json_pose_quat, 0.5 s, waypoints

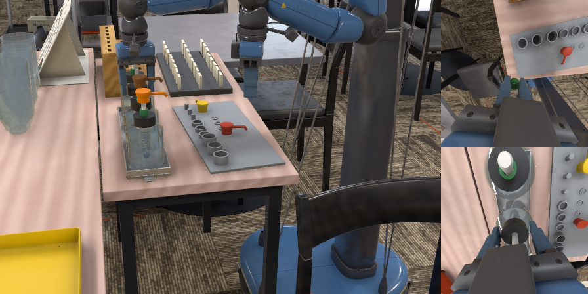R 563 -2 133, 0 0 -100, -99 -10 0, 63. L 321 265 207, 0 0 -100, -31 -95 0, 19. Base. Camera 663 1560 697, -19 -88 -43, -98 20 1
{"right": {"position": [0.563, -0.002, 0.133], "rotation": [0.000, 0.743, -0.670, 0.000], "gripper": 0.063}, "left": {"position": [0.321, 0.265, 0.207], "rotation": [0.000, -0.987, 0.158, -0.002], "gripper": 0.019}, "base": [0.000, 0.000, 0.000]}

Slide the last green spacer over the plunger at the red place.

{"right": {"position": [0.552, -0.021, 0.208], "rotation": [0.000, 0.765, -0.644, -0.001]}, "left": {"position": [0.366, 0.217, 0.211], "rotation": [0.005, -0.987, 0.158, -0.026], "gripper": 0.016}}
